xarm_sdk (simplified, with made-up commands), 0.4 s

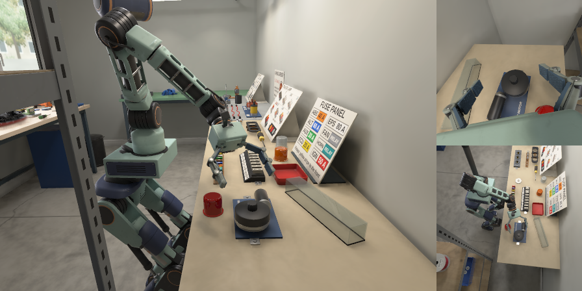R 440 -345 930, 43 -70 -57, -85 -52 0, 138. Camera 436 -971 1239, -11 94 -32, 99 11 -3
arm.set_servo_cartesian([440.3, -344.8, 929.8, -179.9, -55.0, -58.7])
arm.set_gripper_position(850)

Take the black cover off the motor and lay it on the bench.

arm.set_servo_cartesian([445.8, -362.1, 892.8, -179.9, -55.0, -58.7])
arm.set_gripper_position(567)
